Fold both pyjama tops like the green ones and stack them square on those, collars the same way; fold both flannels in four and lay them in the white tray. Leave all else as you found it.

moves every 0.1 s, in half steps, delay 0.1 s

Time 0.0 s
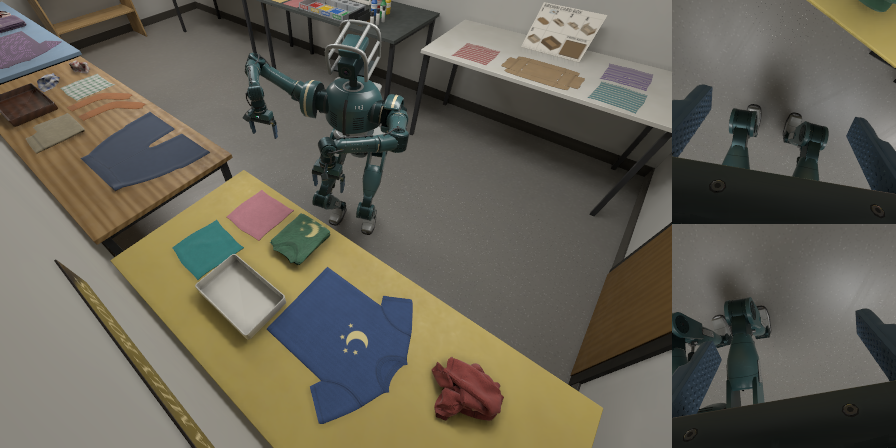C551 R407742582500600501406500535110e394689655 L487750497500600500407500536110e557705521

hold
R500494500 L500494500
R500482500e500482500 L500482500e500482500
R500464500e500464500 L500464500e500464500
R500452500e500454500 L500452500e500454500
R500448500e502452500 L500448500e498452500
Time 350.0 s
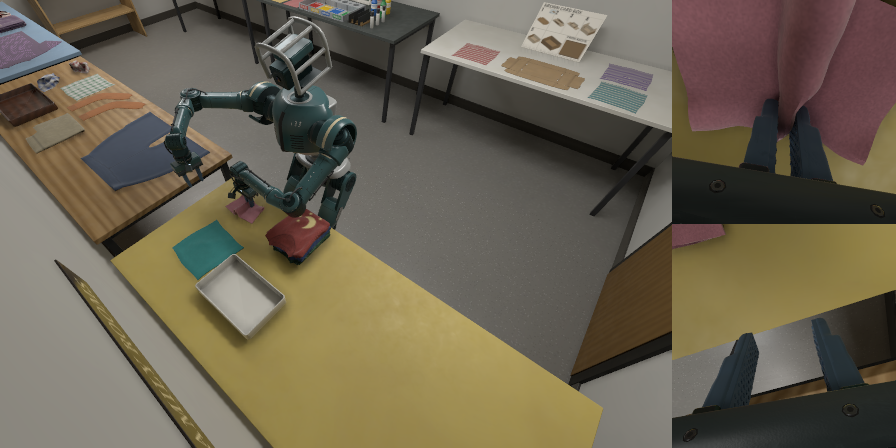C551 R341749506500600500429500430045e334693581 L394782501500600500424500565011e453730456

L500484500
L500470500
L500456498500502498500
L497448496500504498500
L497448494500504500500
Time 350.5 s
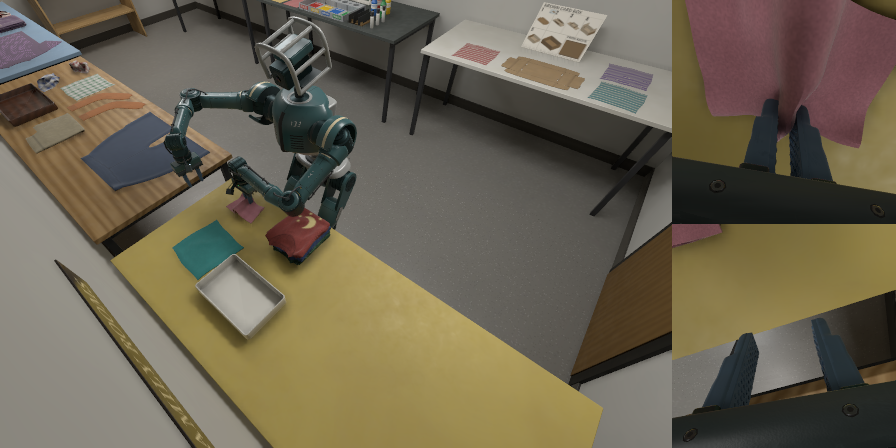C551 R340749506500600500429500430045e334693581 L394774501500600500424500565011e453727455

L497450490500506500500
L494452485500508500500
L493458481498512498500e494456487
L495464478498518498500e498446482
L497468474500522500500e504458483
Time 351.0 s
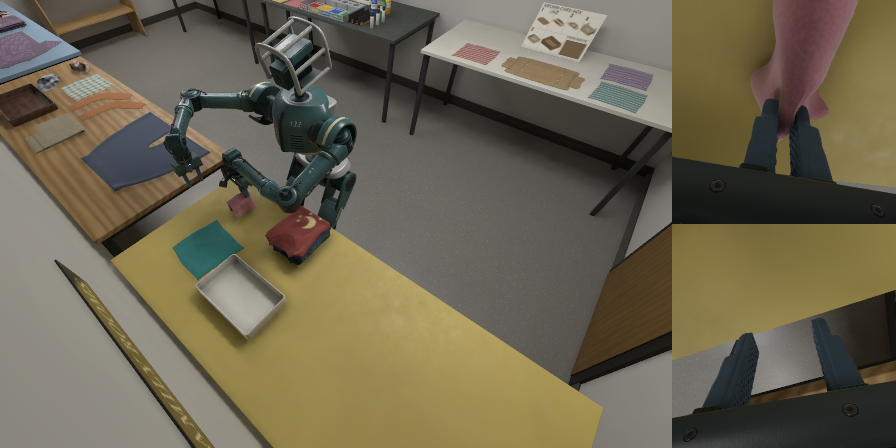C551 R340749506500600500429500430045e334693581 L392761498500600500430500571011e451719453

L498470470500524500500
L497472466500526500500
L497476462500526500500
L498480456500524500500
L500482456500524500500
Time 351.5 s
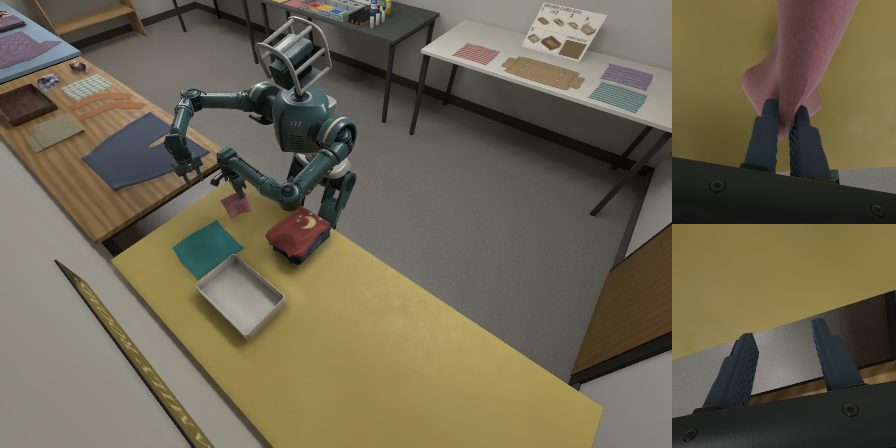C551 R340749506500600500429500430045e334693581 L391753488500600500447500585011e453711449

L501488462500520500500
L500494472500514500500
L500496484
hold
L500500500498502500500
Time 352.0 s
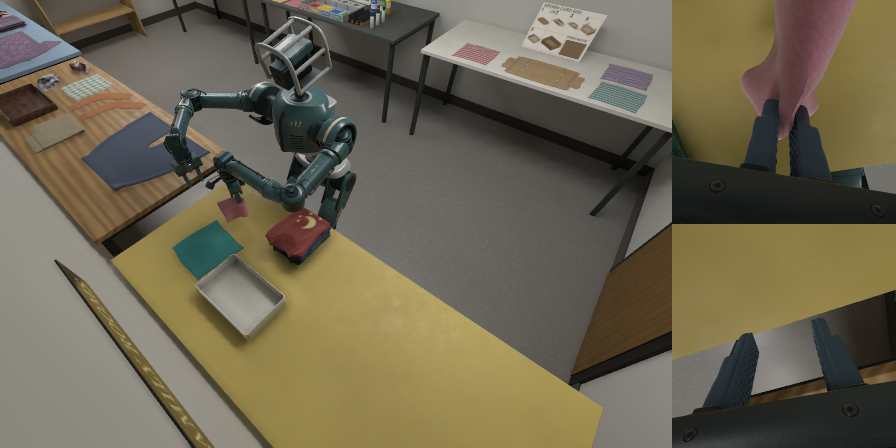C551 R340749506500600500429500430045e334693581 L392751481500600500458500591011e457709446

hold
hold
hold
hold
hold
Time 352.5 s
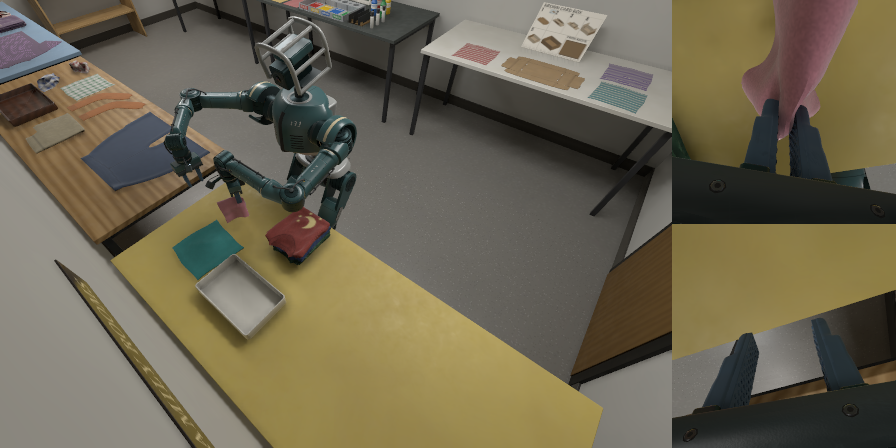C551 R340749506500600500429500430045e334693581 L392751481500600499459500591011e457709446

L500500498
L500498484498506500500
L497494466496514503500
L496490444493520505500
L498488428489526508500
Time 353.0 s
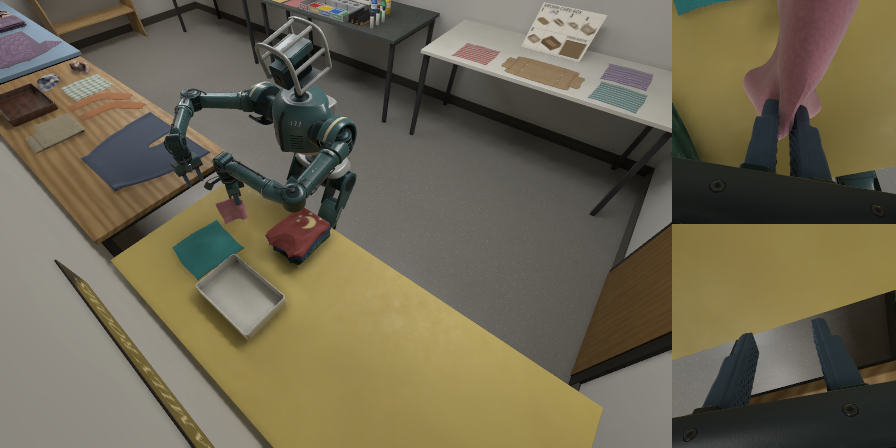C551 R340749506500600500429500430045e334693581 L391750476499600498465502594011e458708445

L499486421487528508500
L501488421487528508500
L503490421487528508500
L507492420489528508500
L507494420489528508500
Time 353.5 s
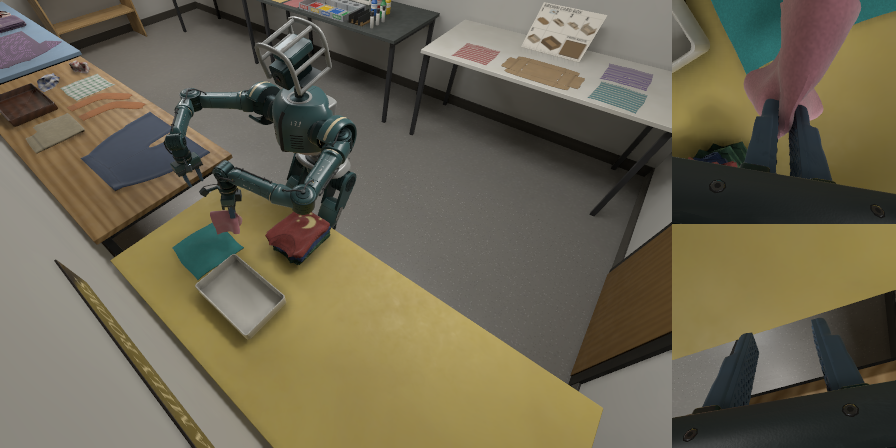C551 R340749506500600500429500430045e334693581 L391747454489599488489510599010e467705439

L510496422487528506500e544486482
L511498420483528506500
L513498419483526506500
L517500419481524507500
L521502418481524507500
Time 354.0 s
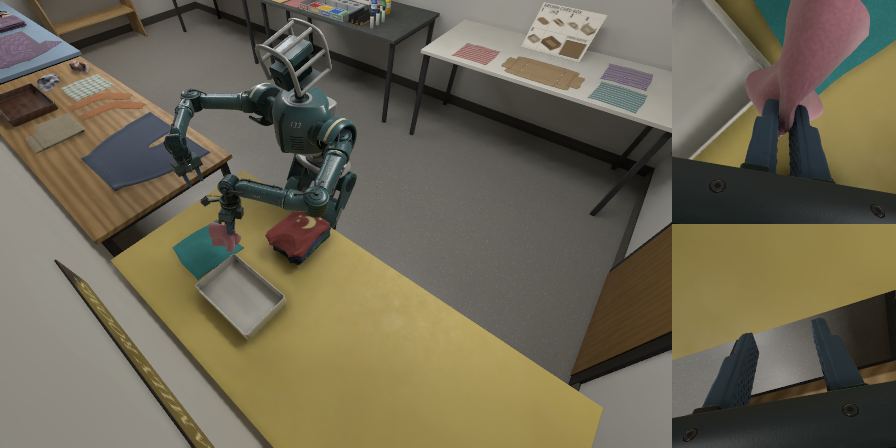C551 R340749506500600500429500430045e334693581 L394746433479596479512523597010e478703435

L525502416481526507500
L527502416481524507500
L527502416481524507500
L529502417481524507500
L531504417481524507500e554500499
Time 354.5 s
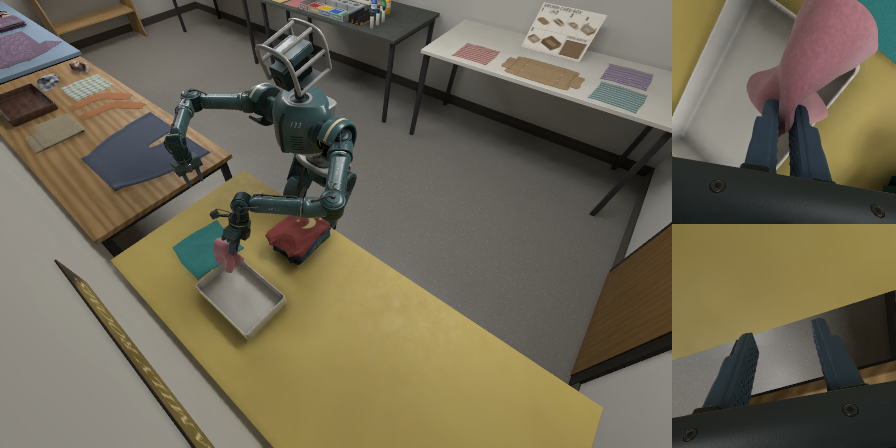C551 R340749506500600500429500430045e334693581 L401747410468589469530541586010e492704432

L531504417481524507500
L533506419479522507500
L533510419479518507500
L535516419479514507500
L536524420479514507500
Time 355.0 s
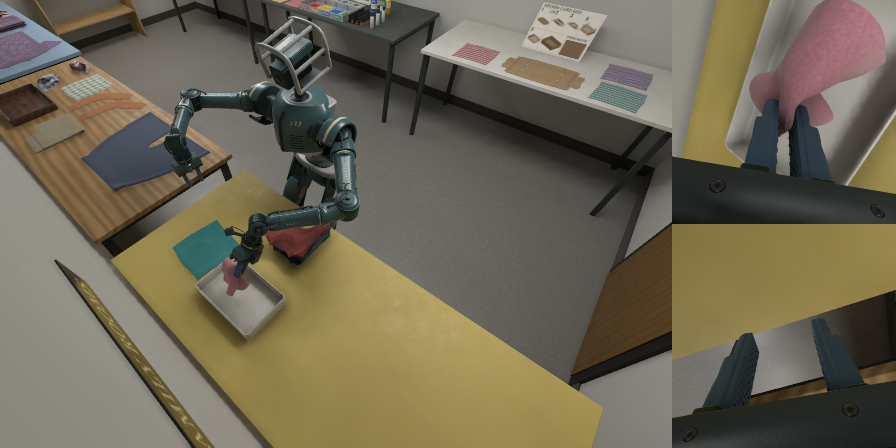C551 R340749506500600500429500430045e334693581 L410749387456581461543557570010e505706432

L538530420478514505500
L538532424480512505500
L534530439485510506500
L524522456488506504500
L513510476492504501500
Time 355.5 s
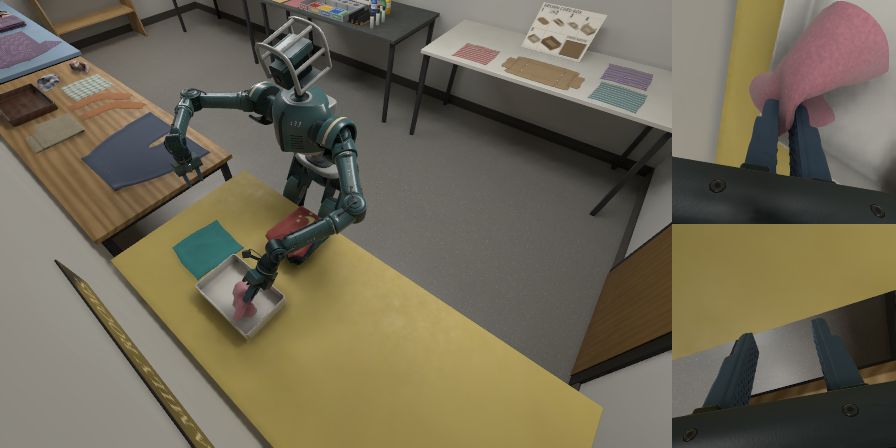C551 R340749506500600500429500430045e334693581 L420757368447572454546569555010e511711434

hold
hold
L500500500498500500500
hold
hold
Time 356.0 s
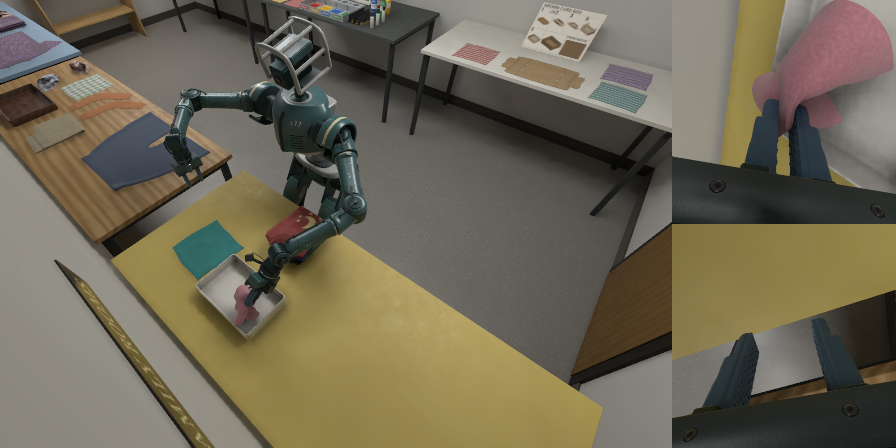C551 R340749506500600500429500430045e334693581 L420758366447570453546571553010e511712434

hold
hold
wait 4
L494486499500500502500
L488472498
L477458495502502502500e479480493
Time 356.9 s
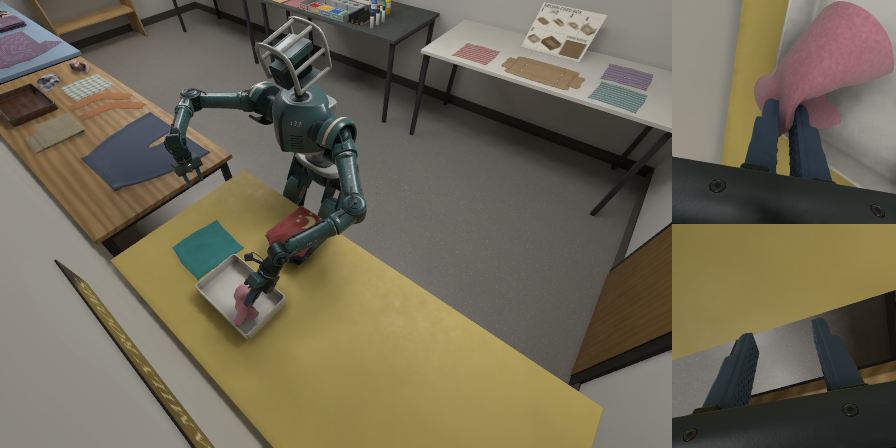C551 R340749506500600500429500430045e334693581 L420756366446570453546571554010e511711434

L469454494502504502500
L462458491502504502500
L460468489502502502500
L452476486
L444484485500502500500
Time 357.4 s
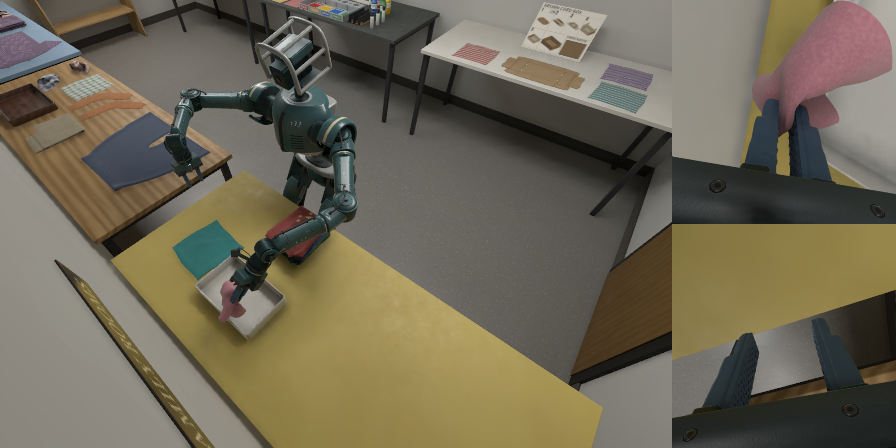C551 R340749506500600500429500430045e334693581 L410746364444571456546570555010e503707432

L439488484500502500500
L439490482
L447492481
L457502482498502502500
L465522483
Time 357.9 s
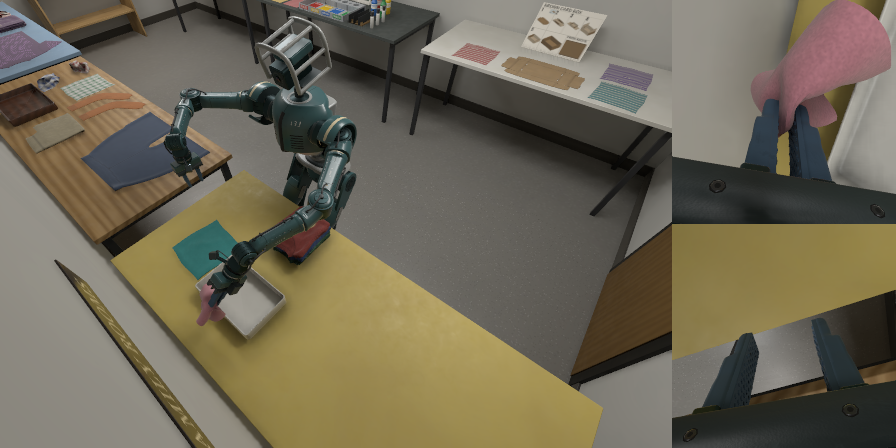C551 R340749506500600500429500430045e334693581 L395743359444571458546569555010e482706434

L474544485500500500500
L485556492
L497560496
L516556502
L531550508502500498500
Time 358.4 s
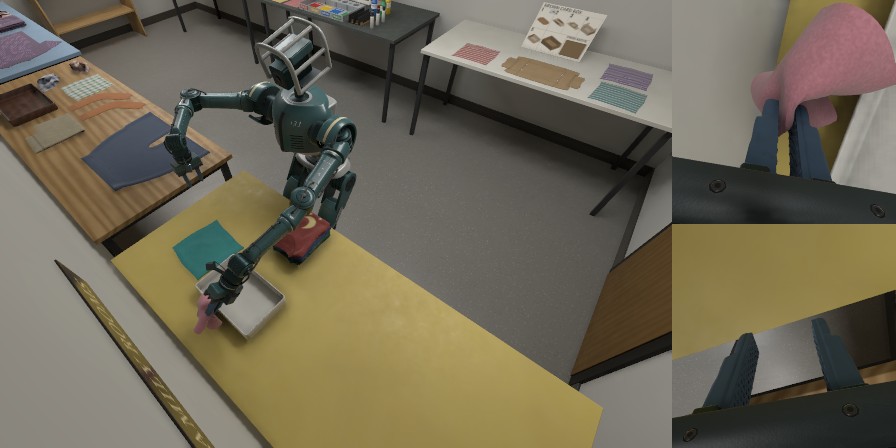C551 R340749506500600500429500430045e334693581 L391756357443571458546569555010e466709441

L540544513
L540536515502500498500
L545530516504500497500e569510485
L549524518504502497500
L543518516
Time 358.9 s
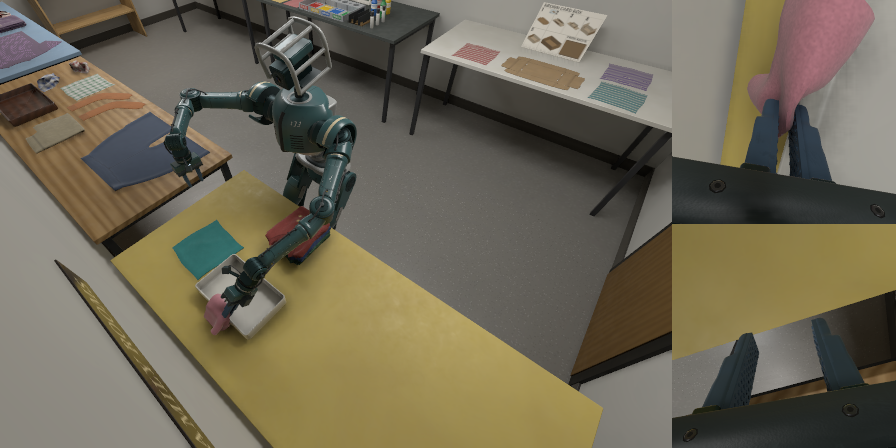C551 R340749506500600500429500430045e334693581 L402766360445573459547567557010e483716436

L534514514
L517510508502500498500
L506502503502500498500
hold
L500500500
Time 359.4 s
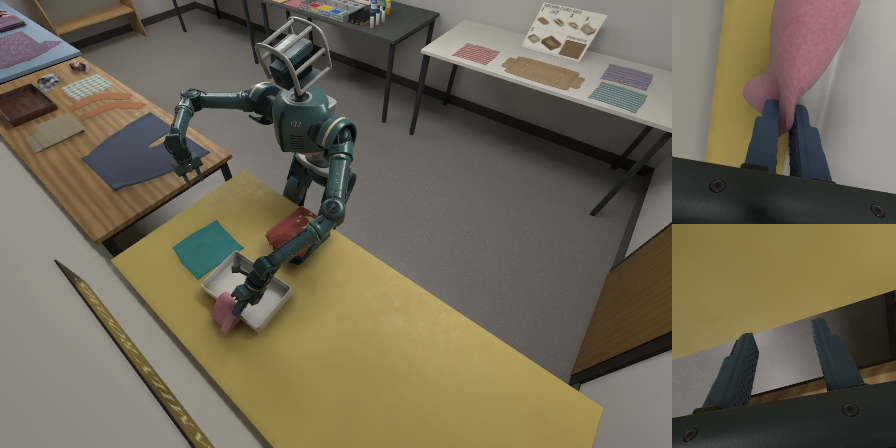C551 R340749506500600500429500430045e334693581 L408768363446574460548566558010e493716434

hold
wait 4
L500494500500502500500
L500486500498502502500
L502476498498502502500
L504470497498504502500
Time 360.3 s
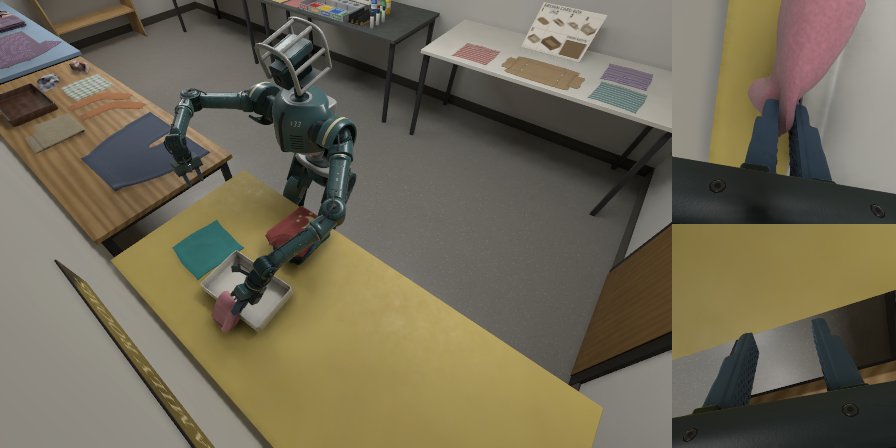C551 R340749506500600500429500430045e334693581 L408766363445573460548567557010e493716434

L506466503497502505500
L511468507497498505500
L517476510497496505500
L522484511499496504500
L524494515498496502500
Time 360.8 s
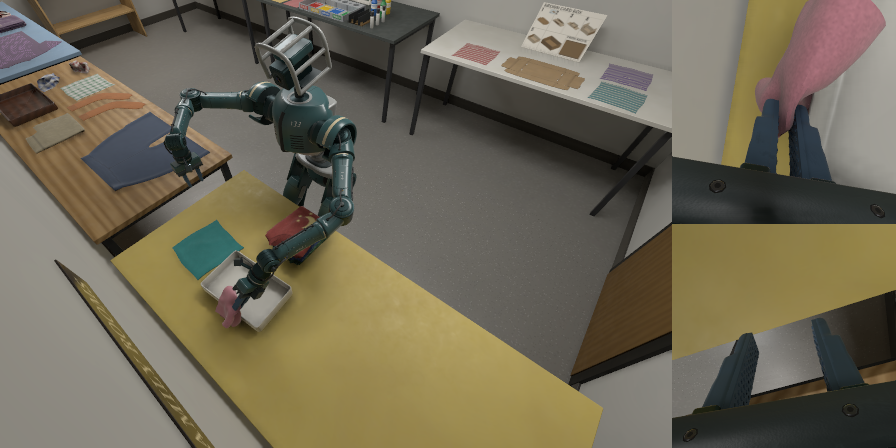C551 R340749506500600500429500430045e334693581 L411759364443571458545570556010e500714433

L524502515498496502500
L520506513
L517506510500498500500
L509504507
L503502504
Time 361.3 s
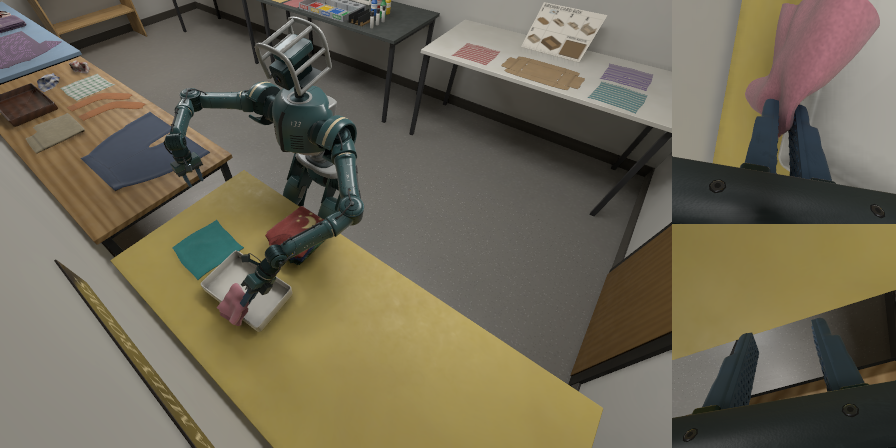C551 R340749506500600500429500430045e334693581 L416759367444570456543570557010e509713434

hold
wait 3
L502506502500498500500
L506514503502496500500
L511522507504496497500
L515528508503496495500e506500501
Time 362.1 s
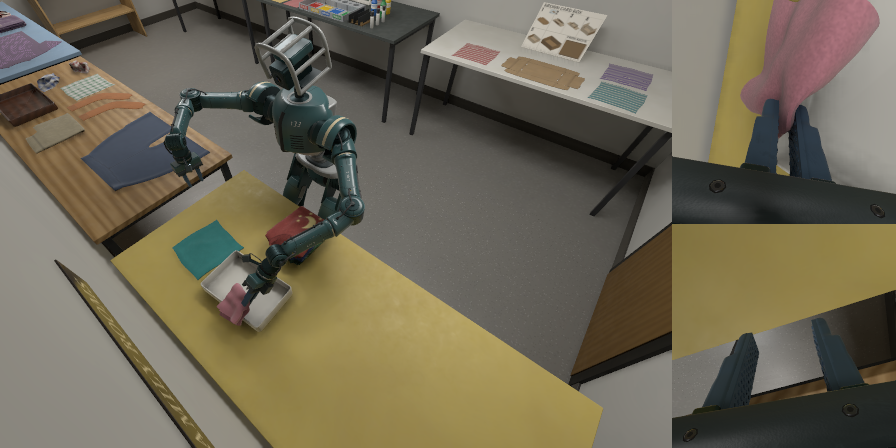C551 R340749506500600500429500430045e334693581 L417761368445571456542569558010e509714434

L518530512505494493500e506500501
L518528512507494493500e502502500
L516530514509496491500
L516530514511498488500
L518528516510496486500
